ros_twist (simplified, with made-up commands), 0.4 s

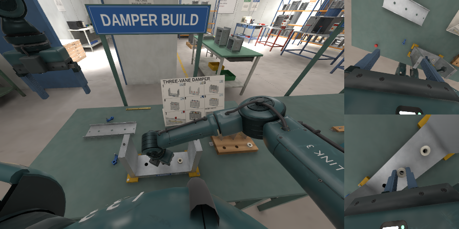R 356 106 62, 25 -6 -97, -24 -97 0, 23. L 362 407 384, 0 0 -100, 43 -90 0, 110. Base. Head 11 42. Camera 112 16 574, 73 14 -67, 19 -98 0

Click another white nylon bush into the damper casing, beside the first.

right_twist: {linear: {x: 0.000, y: 0.000, z: -0.032}, angular: {x: 0.00, y: 0.00, z: 0.00}}
right_gripper: {position: 0.000}
left_twist: {linear: {x: 0.000, y: 0.000, z: 0.000}, angular: {x: 0.00, y: 0.00, z: 0.00}}
left_gripper: {position: 0.110}
cmd_vel: {linear: {x: 0.000, y: 0.000}, angular: {z: 0.000}}
head: {pan: 0.00, tilt: 0.00}
